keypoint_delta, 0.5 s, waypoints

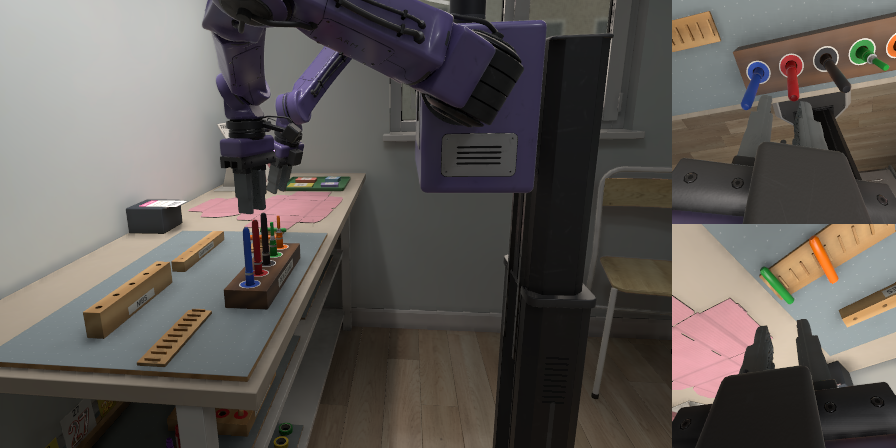R -159 239 1246, -27 95 17, -55 0 -84, 26. L -158 199 872, 0 100 0, 50 0 86, 24. Base. Camera 1183, -1 26 96, 100 3 0

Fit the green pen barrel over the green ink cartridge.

R526585527416472488450472474 L500500500 B500500500
